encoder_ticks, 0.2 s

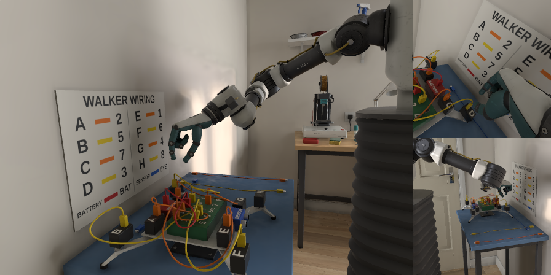R joints -25 68 110 3 -50 91, 438 -518 165, 32 -9 -94, 73 -61 30, 8, tips 16 30 124, 15 64 126, 7 43 74, -10 40 66, -22 39 59. Torso joints 399. Base. Camera 883 -24 324, -74 -65 -16, -66 75 -4
1767,2826,3301,2084,1483,3085,8,16,30,124,15,64,126,7,43,74,-10,40,66,-22,39,59,399,0,0,2048

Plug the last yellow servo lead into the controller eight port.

1767,2830,3312,2074,1479,3013,8,15,30,124,15,64,126,7,43,74,-10,40,66,-21,39,59,399,0,0,2048
